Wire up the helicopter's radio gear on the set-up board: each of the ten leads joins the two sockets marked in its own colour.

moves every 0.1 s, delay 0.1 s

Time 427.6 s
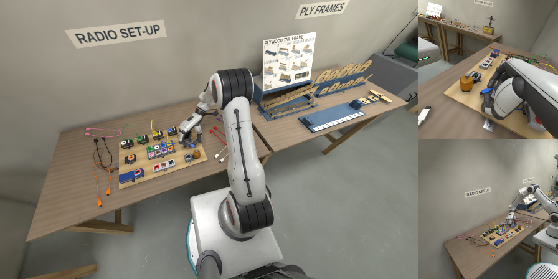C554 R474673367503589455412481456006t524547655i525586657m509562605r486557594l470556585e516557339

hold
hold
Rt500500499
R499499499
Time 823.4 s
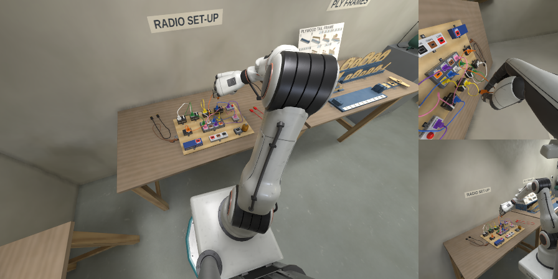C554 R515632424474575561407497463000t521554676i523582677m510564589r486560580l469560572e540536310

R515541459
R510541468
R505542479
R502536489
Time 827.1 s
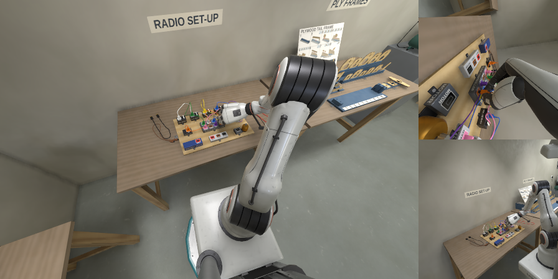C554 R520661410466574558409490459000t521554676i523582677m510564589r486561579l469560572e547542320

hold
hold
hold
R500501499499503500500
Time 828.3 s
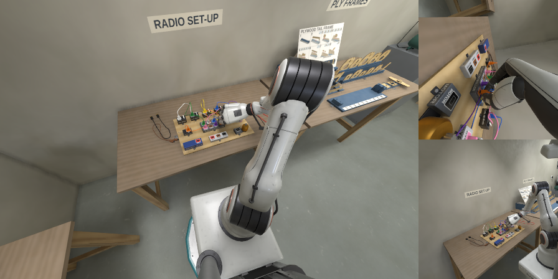C554 R520662410462574556411486457000t521555675i522583677m510564589r486561579l469560572e548544322

R497503499500501494500
R498503499498505497500
R500504499497506501500
R501505499498504502500
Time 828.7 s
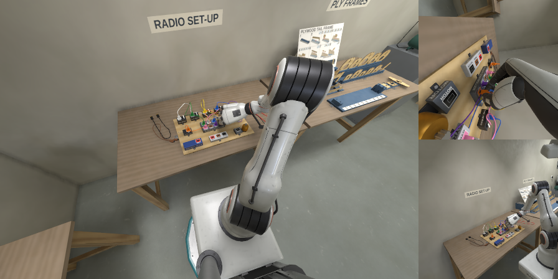C554 R520662410466575557410491458000t521555675i522583677m510564589r486561579l469560572e547543321

R501506500500500501500
hold
hold
hold
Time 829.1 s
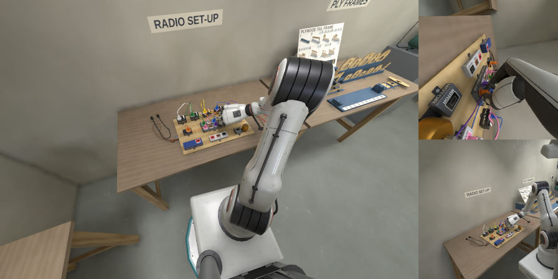C554 R520663410465574557409489459000t521555675i522583677m510564589r486561579l469560572e548543322

hold
R500503499499501499500
R500503499499502499500
R500503499500500500500
R501504500500497500500
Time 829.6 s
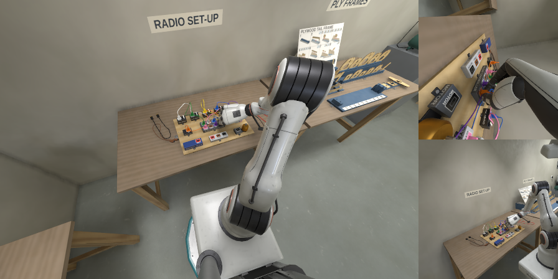C554 R520663410466575557409489460000t521555675i522583677m510564589r486561579l469560572e548543321

R501505500500499500500
R500505499500502499500
R500505499500501499500
R501506500499499499500
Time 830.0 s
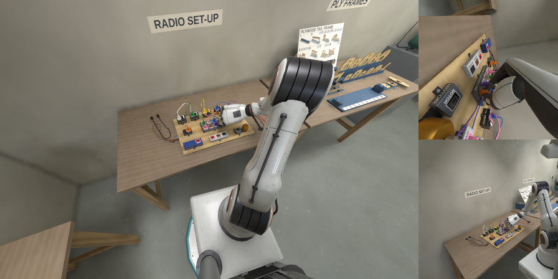C554 R520664410465574558409489460000t521555675i522583678m510564589r486561579l469560572e548543322

R501506500
hold
hold
hold
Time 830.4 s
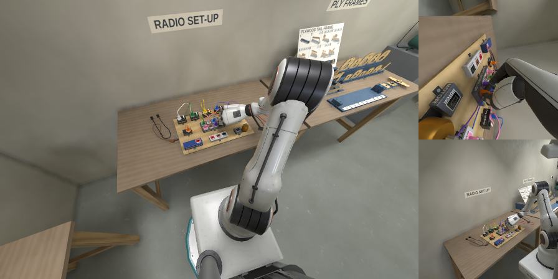C554 R520664410465574557409489459000t520555675i522583678m510564589r486561579l469560572e548544322

hold
R500502499t505529488i506468487
R500499499t504522492i505475491m500500499r499501499
R500499500500500500500t503516495i503481494
Rt502513496i502484495
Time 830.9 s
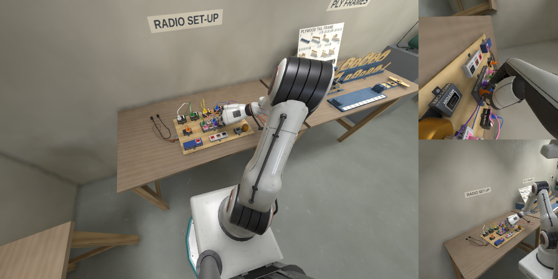C554 R520663410465575557409489459000t521555676i523583678m510564588r486561579l469560572e548543321

R500499499t501511497i501487496
R500498500t501509497i502488496m499500501
R500497500t501508498i502490497
Rt501507498
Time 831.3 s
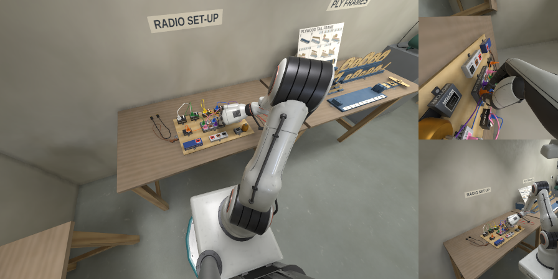C554 R520663410465575557409489459000t522553676i523583678m509564589r485561579l469560572e547543321

Ri501491497
Rt500507498
Rt500506498i501492498r500500501
R500499499t500503499i500495499m500500503r500499502l501498503
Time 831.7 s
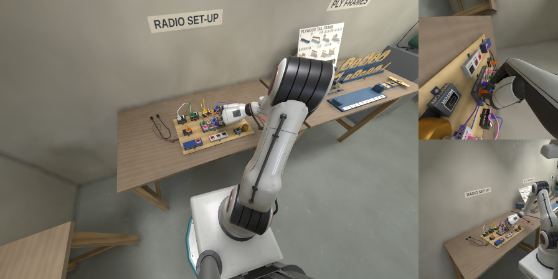C554 R520663410465575557409489459000t522553676i523583678m509564589r485561579l469560572e547543321

Rt500497500i500500499m500498509r500497509l501498504
Rt499494500i499503500m500496512r500498509l501497510
Rt499494500i499504500m500499511r500499506l501498506
Rm500500507r500500503l500499503
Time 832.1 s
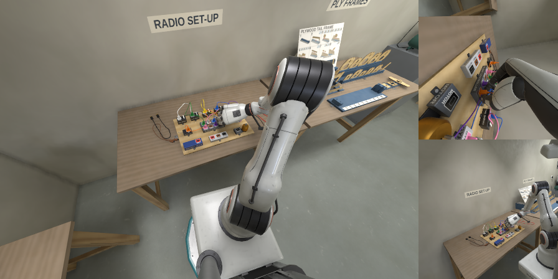C554 R520663410465575557409489459004t521547676i522585678m509561601r486559588l469556581e547543321

Rt500498500i499503500r500500503l500500502
R500499498i499503500m500500502
R501498497r500500503l501500502
R503496493r500499502l501500502
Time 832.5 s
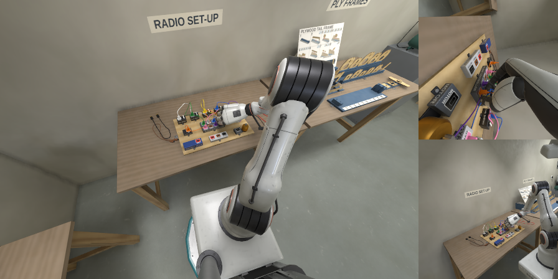C554 R520663410465575557409489459007t521546676i522587678m509561605r486559592l469556583e547543321

R506493488i499503501
R509486484r500499501l501499501
R510480482i500499500
R506472488
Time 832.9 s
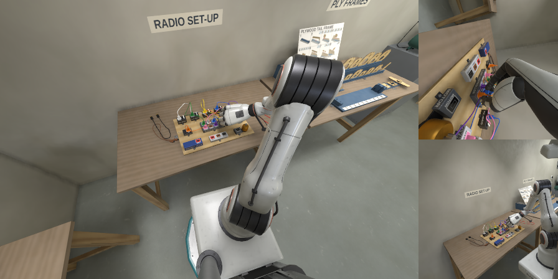C554 R524657404465574557409489459008t521546676i522589678m509562605r486557593l470555584e547539314

R501470495
R500480500
hold
hold
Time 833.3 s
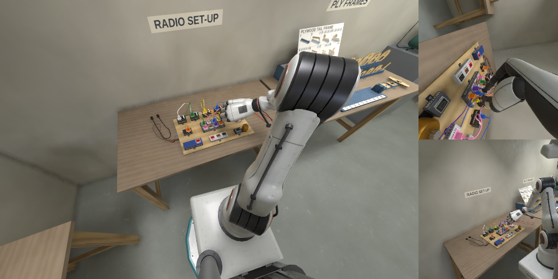C554 R524649403465575557409489459008t521546676i522588678m509562605r486557593l470555584e545536309

hold
hold
Rt500494502i499509502
Rt499475504i498529504
Rt500456502i498546501
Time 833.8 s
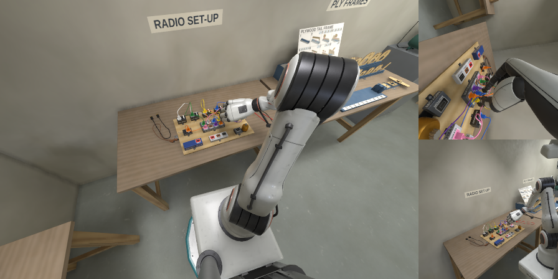C554 R524649403465575557409489459023t521537679i521600681m509562605r486557593l470555584e545536309

Rt501452498i500544497
Rt501464495i502531494
hold
hold
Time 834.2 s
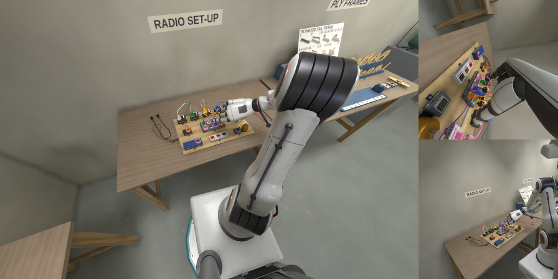C554 R524649403465575557409489459093t522488676i521645677m509562605r486557593l470555584e545536309

hold
R491493494t500503501i500497501
R480486488500499499500t500508501i499491502
R468478482498496496500t500511501i499489501
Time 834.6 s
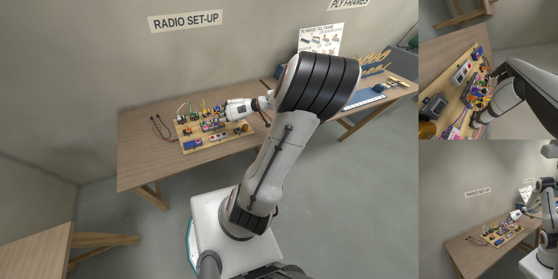C554 R522647401465575557409489459096t521487676i522646677m509562605r486557593l470555584e544536308

R460473478496492494500t500512500i500489500
R454473478495488492500t500511500i500489500
R452478480493485490500t500512500i500487500
R451484484492483489500t500512500i500487500
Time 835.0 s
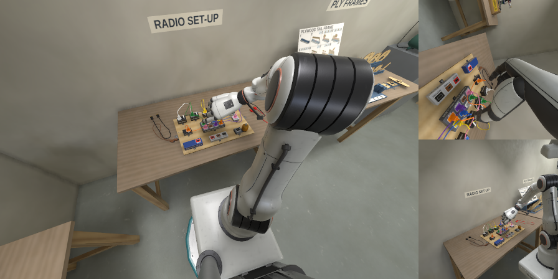C554 R501636391468583545416497445069t521504677i521628678m509562605r486557593l470555584e534530295

R451491488493483489500t500512500i500488500
R451497491492483490500t500511500i500488496
R450500492492483489500t500509498i500488489
R450503494492483489500t500509493i501488482
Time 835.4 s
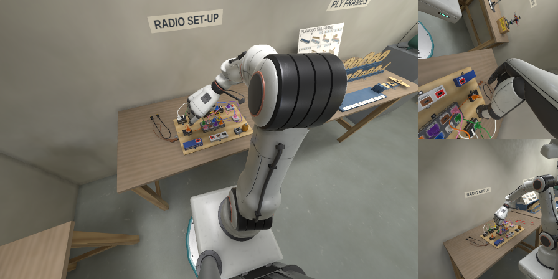C554 R480635385475593528433504426046t522519676i521609673m509562605r486557593l470555584e528532301

R450506495492483489500t500510485i502489483
R454510496493484490500t501508485i502490491
R457512497494485491500t500503491i502490497
R461514497494487492500t501506492i501489500
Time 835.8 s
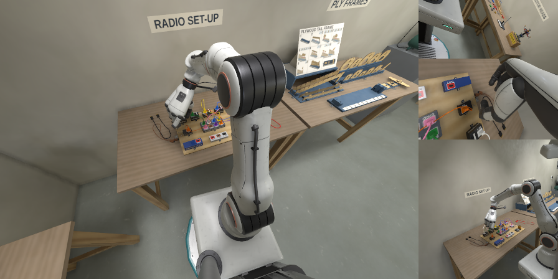C554 R460639382486598512455505411027t522530660i524595657m509562605r486557593l470555584e515540315

R465517497495489492500t502510495i501494500
R469520498496490493500t502510496i500496500
R471522499496491494500t501508499
R474525500496492495500t500503499
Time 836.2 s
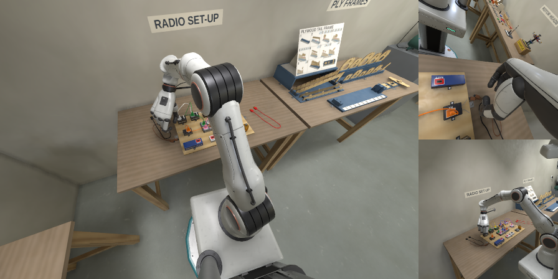C554 R447646381496600504469503405014t524539655i525589657m509561605r486557593l470555584e505548324

R477528500497492496500t500502500
R479531500498494497500t500503500
R481531500499496498500t500501500
R484527500t501502498i501496498m500500499r500500499
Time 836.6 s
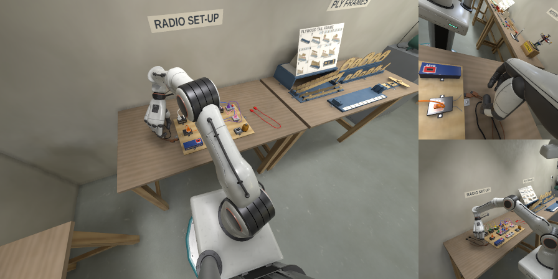C554 R436662381504600499480500402010t524544655i525588657m509561605r486557593l470555584e491565335

R488519500t500502500i500499500m500500501r500500501
R494509500t500502499i500498499m500501500r500500499
Rt500501501i500501501m500501501r500500501
Ri500501500
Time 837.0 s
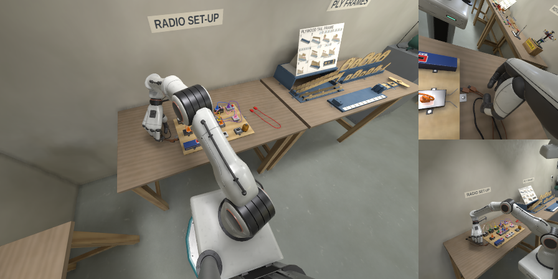C554 R432667381504600499480500402007t524545654i525587656m509562605r486557593l470555584e489569336

R502499499
R503500499500500500500i500501500
R510504497
R517508495500501500500
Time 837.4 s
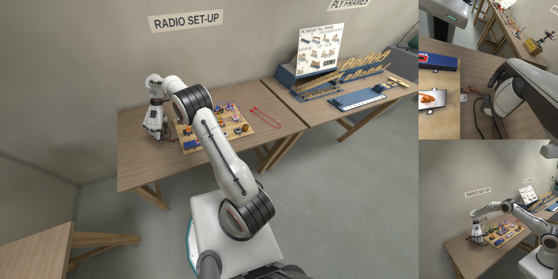C554 R433668381504600499480500402008t524545655i525588657m509562605r486557594l470555584e489569336

R517511495
R513514496
R508516497
R505515498
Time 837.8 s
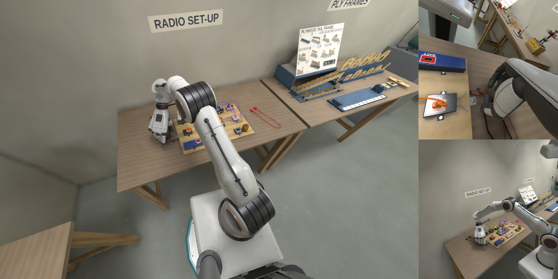C554 R439674379504600499479500402009t524545655i525588657m509562605r486557594l470555584e491566336

R503511499
R502508499
R501504499
hold
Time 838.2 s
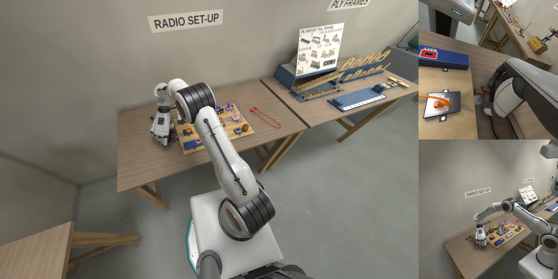C554 R440678379504600499479500402008t524545655i525588656m509562605r486557594l470555584e491568337

hold
R501498500t500499500i499501501
R500496499
R499496497
R500497495
